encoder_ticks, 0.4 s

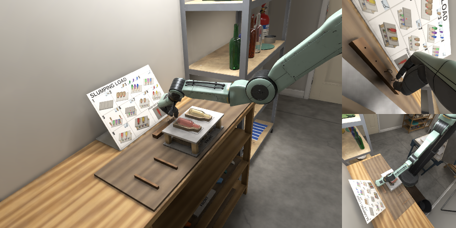R joints 1 37 51 -34 -54 8, 804 -131 62, -6 -47 -88, 99 -12 0, 2, tips 20 41 148, 21 70 149, 8 52 89, -13 49 79. Torso joints 761. Base. Camera 218 786 697, 47 -72 -50, -86 -50 -10
2056,2469,2624,1664,1430,2142,2,20,41,148,21,70,149,8,52,89,-13,49,79,761,0,0,2048

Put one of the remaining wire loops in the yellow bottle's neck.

2056,2469,2618,1662,1435,2146,5,20,39,149,21,74,150,8,52,90,-13,49,80,761,0,0,2048
